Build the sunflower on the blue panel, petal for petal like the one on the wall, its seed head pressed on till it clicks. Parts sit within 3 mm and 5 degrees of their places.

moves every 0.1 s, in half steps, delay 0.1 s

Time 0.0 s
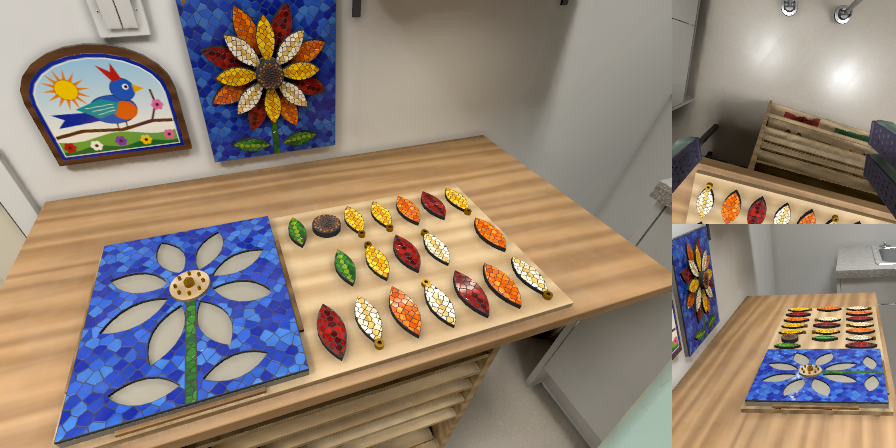C541 R586565275500600500418500443120e511535236

hold
B503501498
B512504492
B524509485
B536513477
B547517470
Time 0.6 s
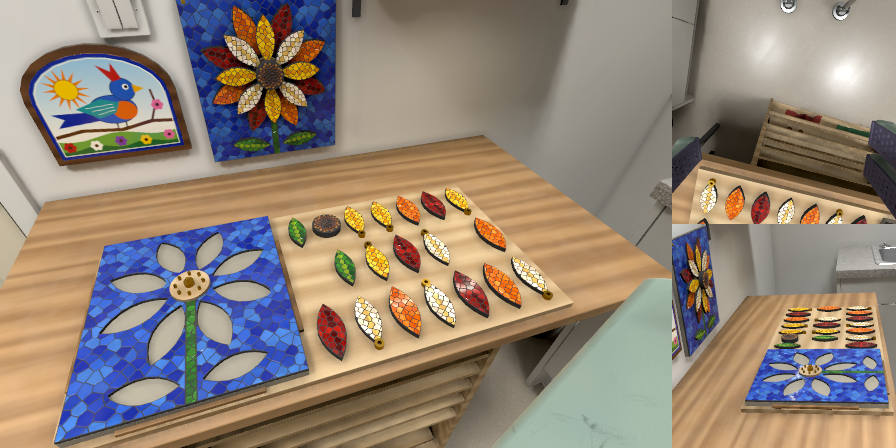C541 R584565281500600500416500446120e507535245

B555519464
B560521462
B565522459
B565522459
B563521459
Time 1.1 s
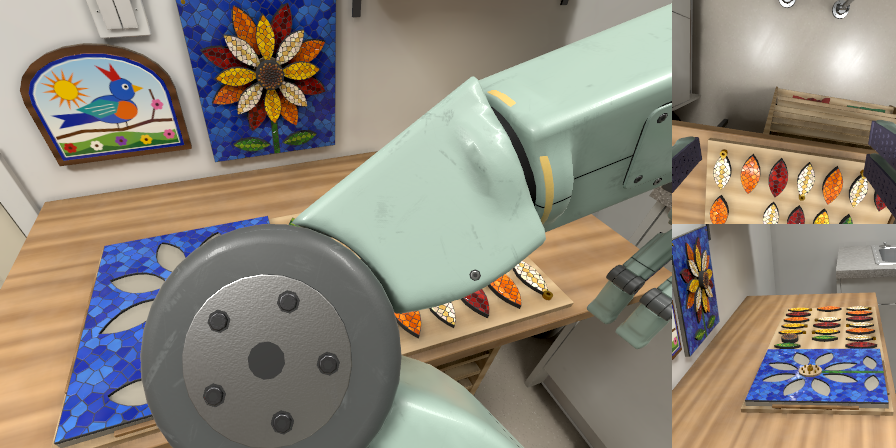C541 R575565305500600500409500458120e495535280

B558520463
B551518467
B543515472
B533512478
B521508486
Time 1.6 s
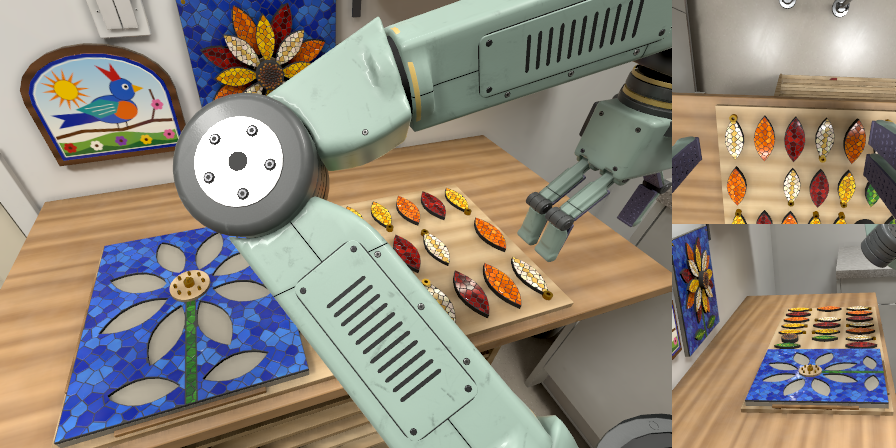C541 R571565325500600500405500468120e488535308

B509503494
hold
hold
hold
hold
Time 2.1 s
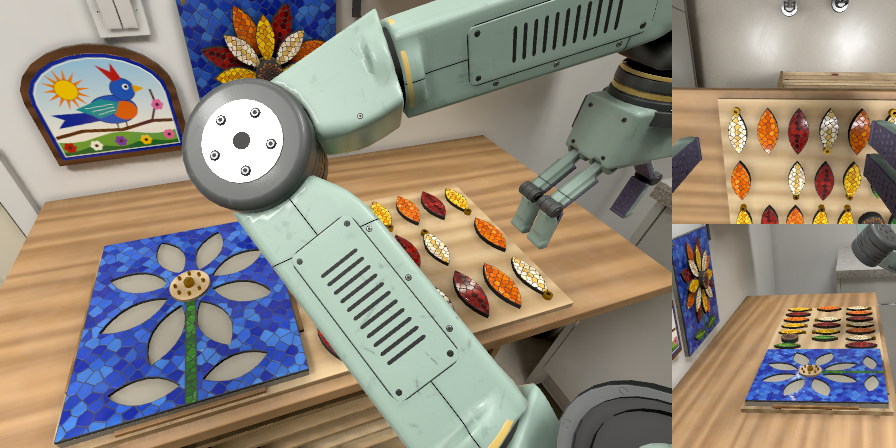C541 R571565326500600500405500469120e488535311

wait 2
R501512506500500500460
R502526516500500500460
R503548530500500500460
R503568543500500500460
R504584553500500500460
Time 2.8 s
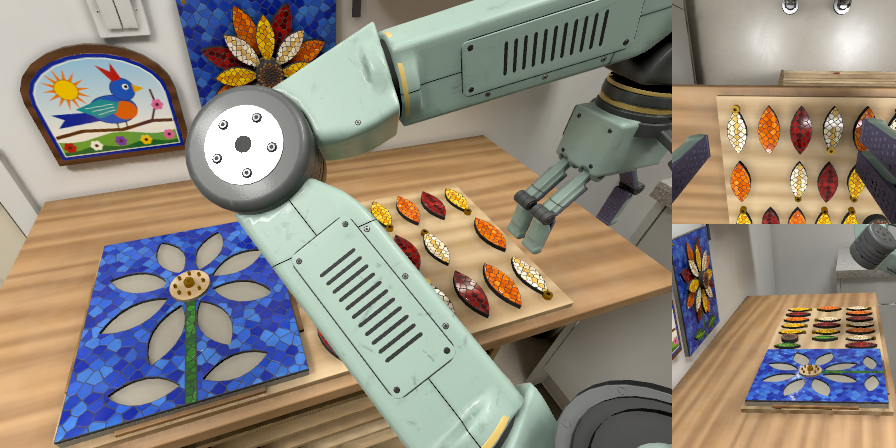C541 R572572331500600500405500470103e487540314

R504590557500500500460
R504594555502500500460
R505594549502500500467
R504586539
R503572528
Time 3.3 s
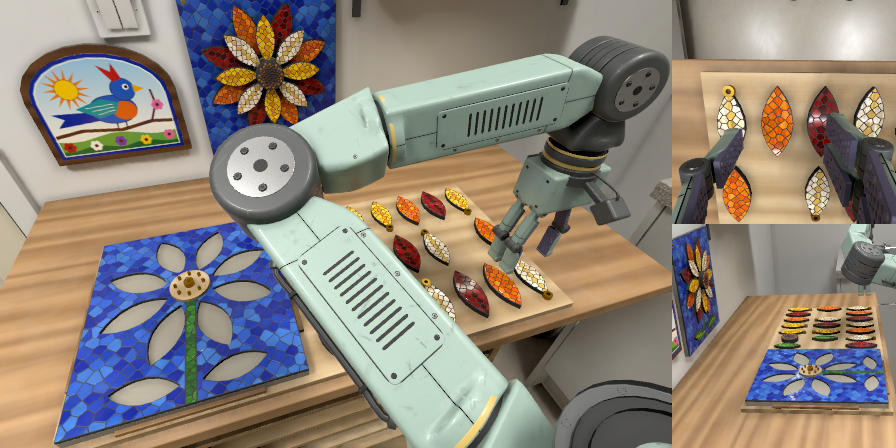C541 R573596344500600499405499470057e487552321

R500552516
R499534506
R500516502
hold
hold
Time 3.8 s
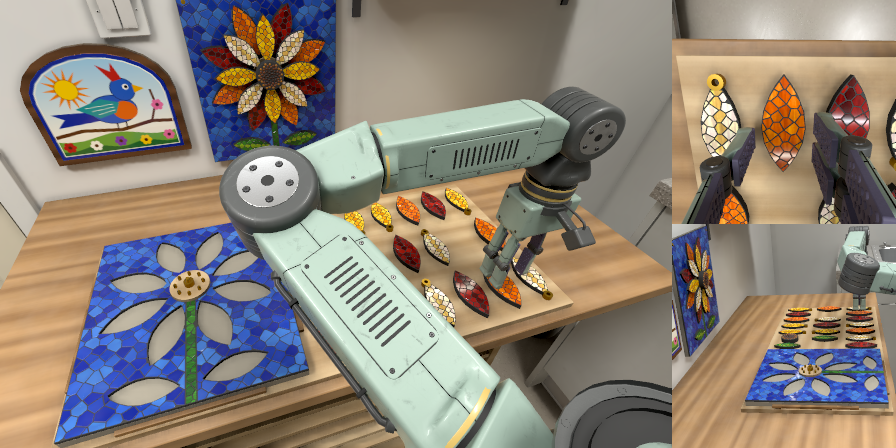C541 R573606347500600500405500470047e487556322

hold
R500506498500502500500
R500514498
R500518498
R500520500
R500518500
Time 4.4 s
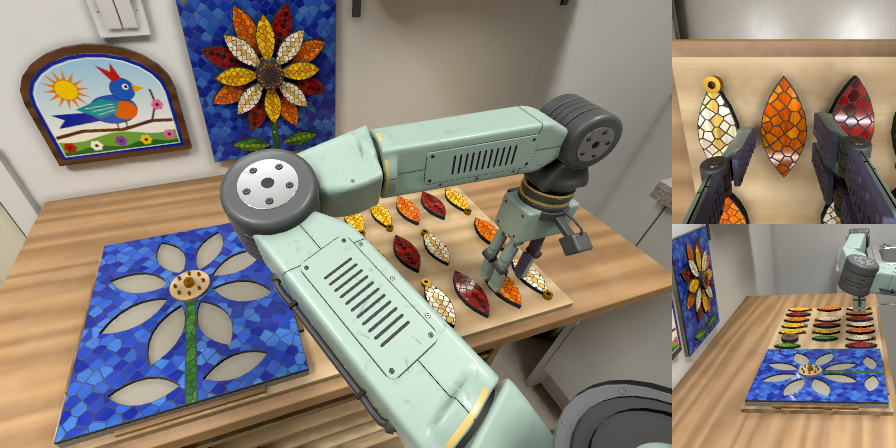C541 R573608347500600500404500470047e487557322

R500516500
R500510500
hold
hold
R500500500500500500487
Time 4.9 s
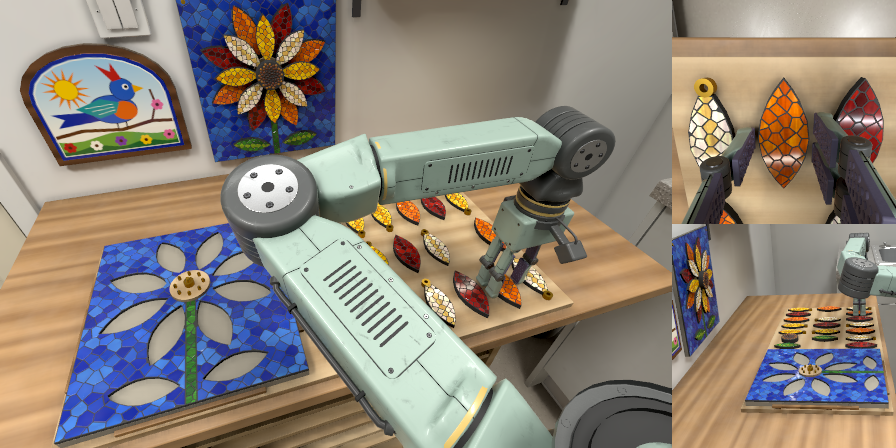C541 R573611347500600500404500470047e486558322

hold
hold
hold
hold
hold
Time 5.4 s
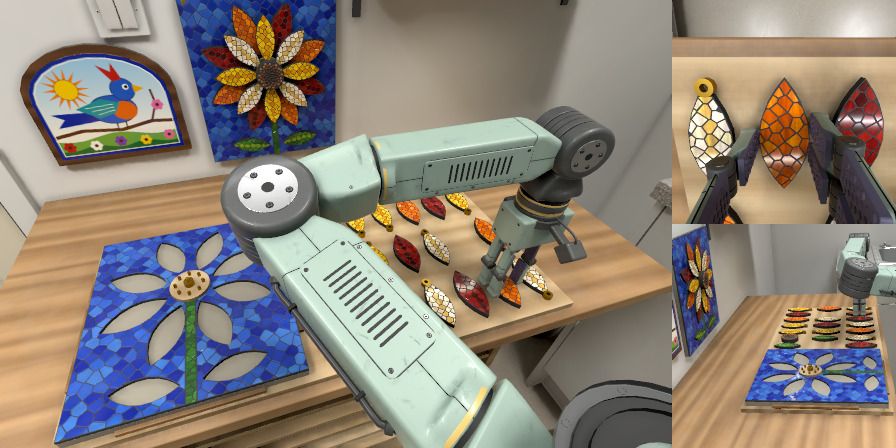C541 R573611347500600500404500470041e486558322

R500498500
R500486500
R498470500500498500500
R488448499500488500500
R472432497500476500500
R444440494500468500500e464466448
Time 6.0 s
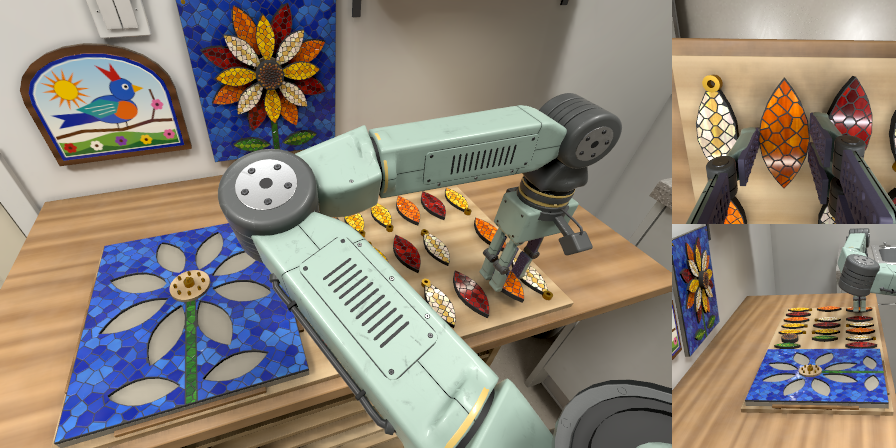C541 R571604346500600500406500465041e485554319

R419460491500464500500
R403482489500464500500
R397492488498462500500
R399500488498462502500
R397502488500462502500
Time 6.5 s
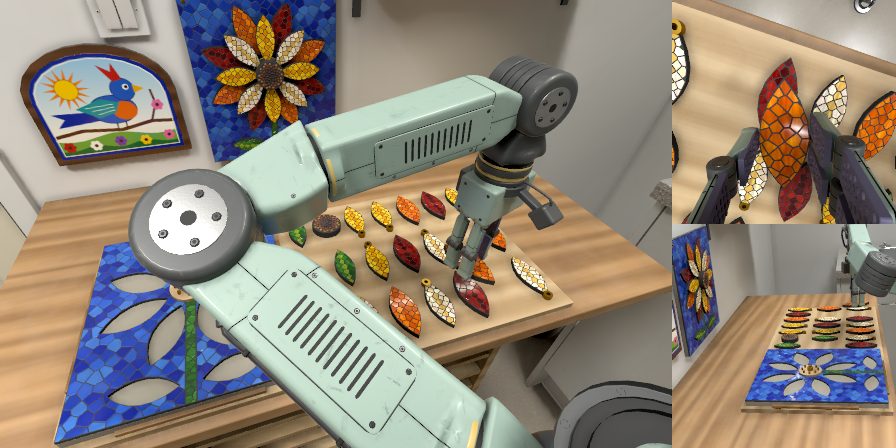C541 R549596344501600500422501437041e470553299

R399500488500462502500
R397500488500462500500e465490399
R397500488500462500500e476472393
R397498488500462502500e481482401
R399500488500464502500e485502418
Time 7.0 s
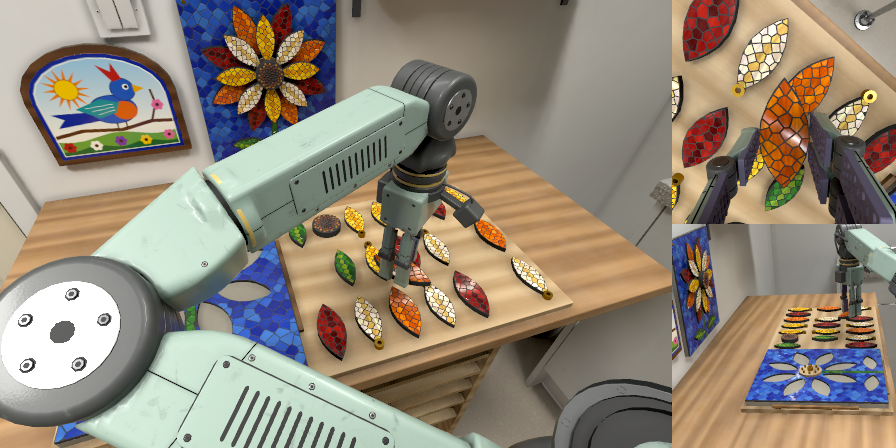C541 R523596341501600500447500415041e462552273

R397500488500462502500
R397500488500462500500
R397498488500462500500
R399500488500462502500
R401500489500464502500
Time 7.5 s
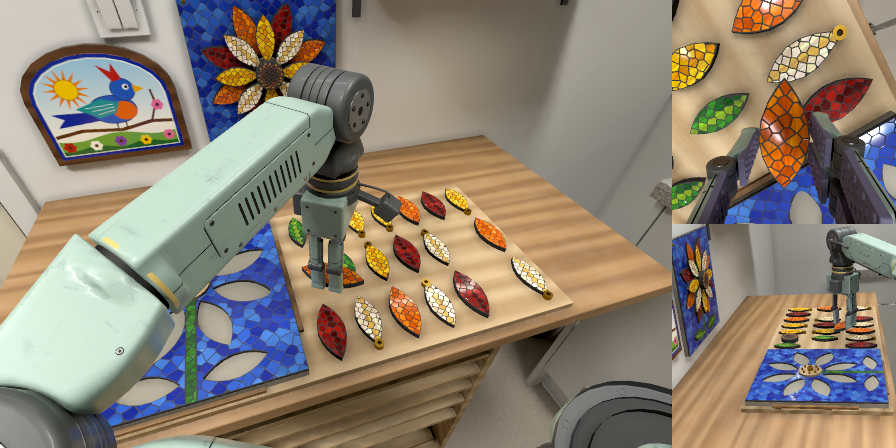C541 R496596338501600500478500402040e459554256

R397500488500462502500
R399500488500462502500
R399500488500462502500
R399498488500464500500
R399498488500464502500
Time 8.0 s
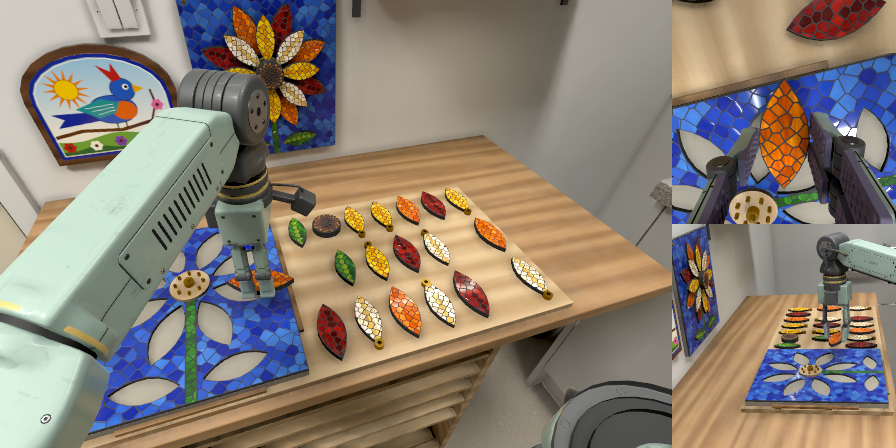C541 R470596334500600500512500401040e460556246

R401500489500464502500
R398500490500462502500
R398500490500462502500
R399502488500462502500
R403508489502464502500
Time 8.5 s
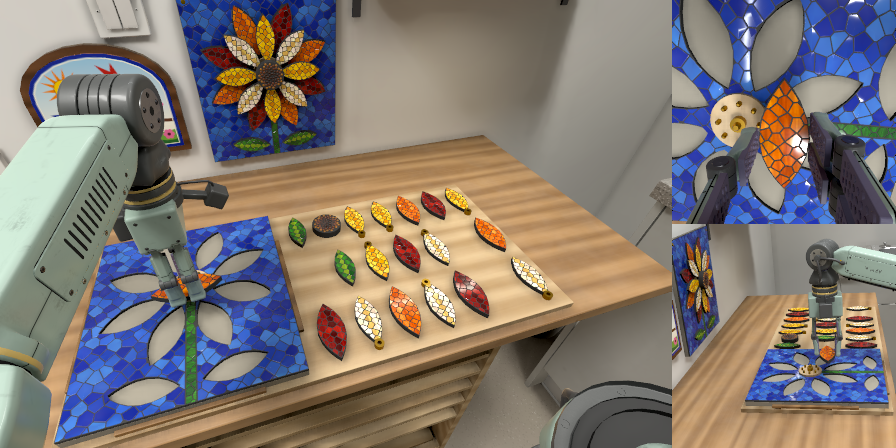C541 R444596331501600499544499410040e460556245

R419518491502468502500
R438530495500474502500
R464532498500484502500
R484528500500492502500
R496516500
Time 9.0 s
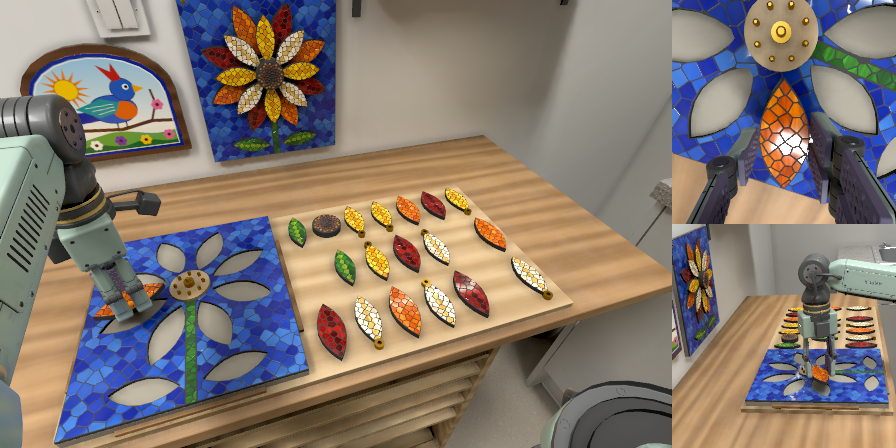C541 R427602329500600500563500423040e459559247

hold
R502500502
hold
hold
hold
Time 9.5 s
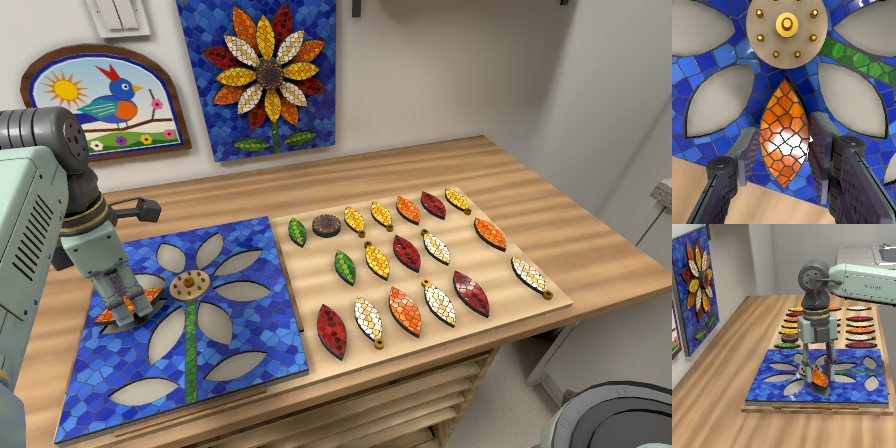C541 R427604329500600500564500423040e459559247

R500502500
R500506498500502498500
R498510498
R498510498
R500510500
R500510500
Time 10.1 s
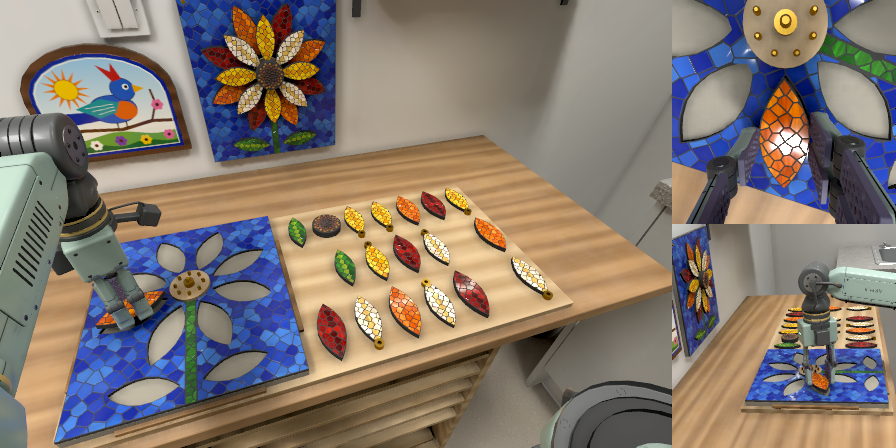C541 R427606329501600500563499423040e459560246

R500510500
R500508500
R500506500
R500506500
R500500500
R500500500500500500500
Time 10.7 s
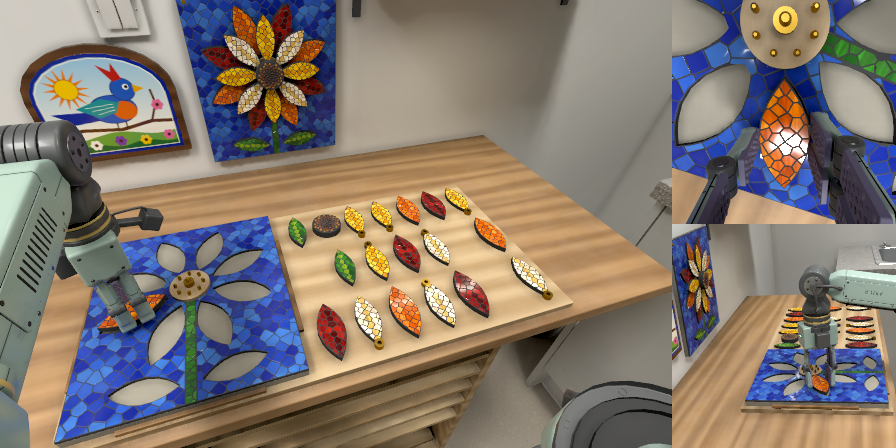C541 R427607329500600500563500423040e459561246

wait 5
R502498500
R502496500
R500498500
R500502500
R500506500
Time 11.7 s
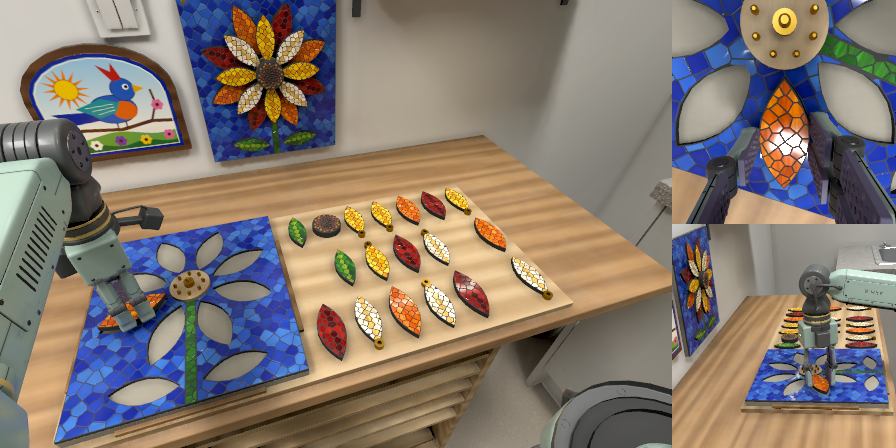C541 R427607329500600500563500423040e459561246

R500508500
hold
R500500500
hold
hold
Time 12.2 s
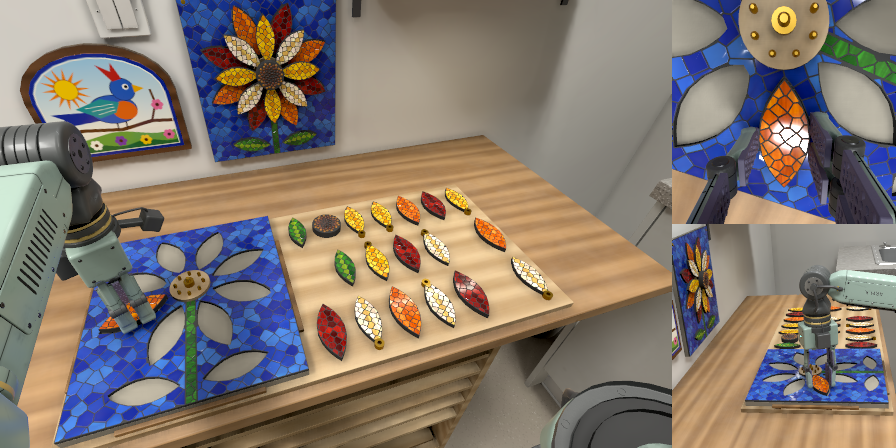C541 R427608329500600500563500423041e459561246

hold
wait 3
R500498500500500502500
R500496500498498504500
R500498500498498504500
R500502500
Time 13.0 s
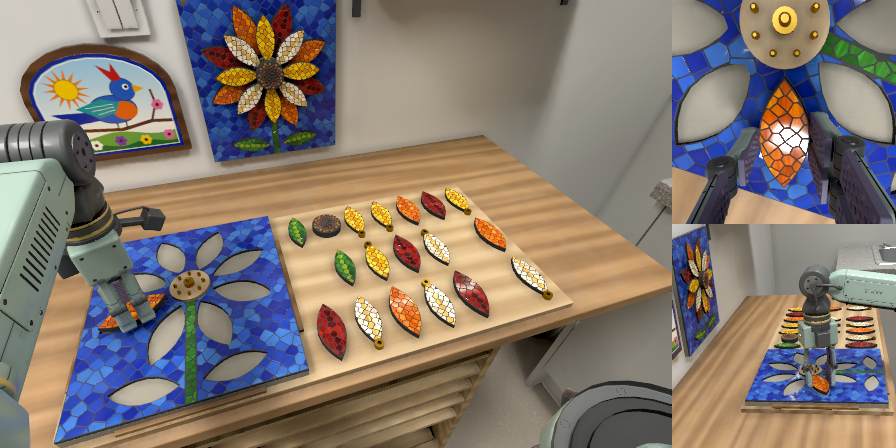C541 R427607329498600499564500423041e459560246

R500506500
R500506500
R500506500
hold
hold
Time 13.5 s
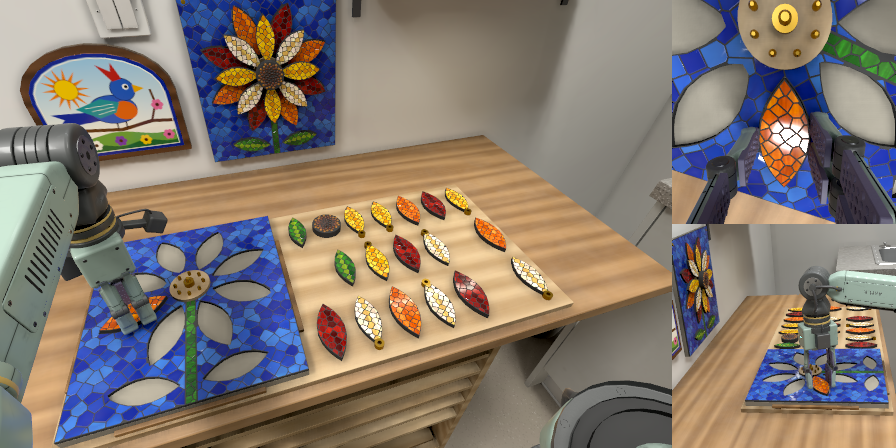C541 R427608329498600499564500423041e459561246

R500500500500500500510
R500500500500500500504
hold
R500488500
R502474500500498500500
R520458500500490500500
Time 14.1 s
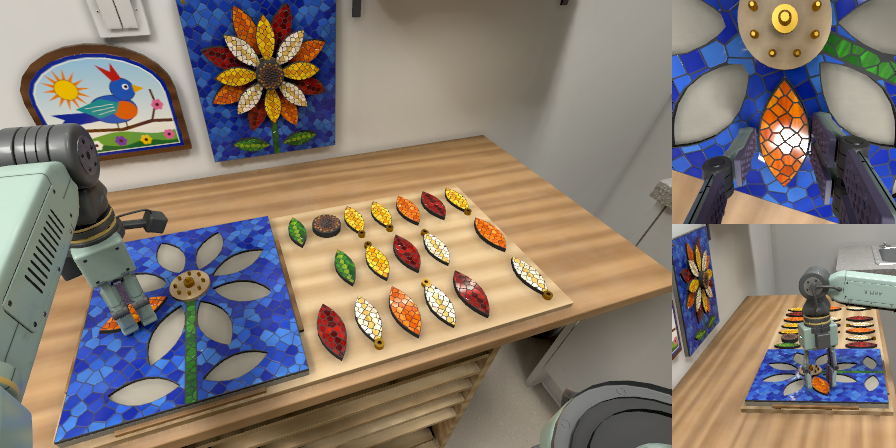C541 R427607329498600499564500423045e459560246

R544450501500480500505
R574458502500470500500
R596474503500466500500
R608492504500466500500
R612498505502466498500
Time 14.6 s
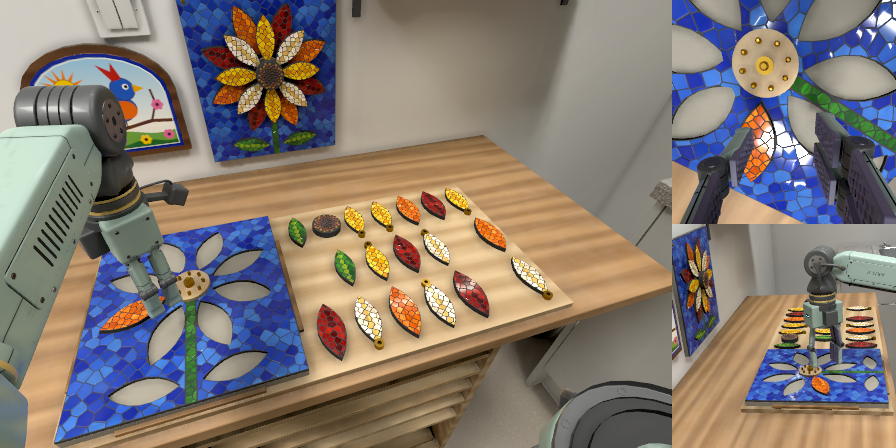C541 R443598329498600499579501439050e461553243

R610502504502466498500
R612500505500466498500
R610500504500466498500
R612500505500466498500
R610502504500466498500
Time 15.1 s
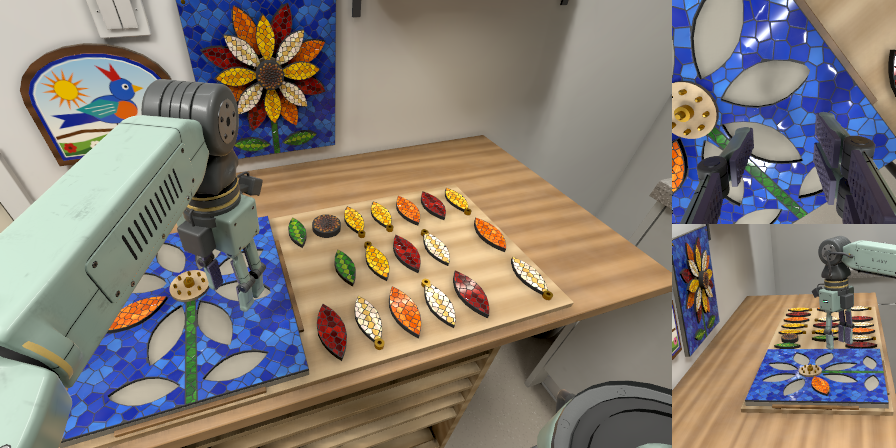C541 R472598331498600499594502466050e463546242

R610500504500468496500e497496526
R610500504502466496500e494504534
R612500505502466498500e495500542
R612502505500466498500e496498554
R612502505500466498500e497500564
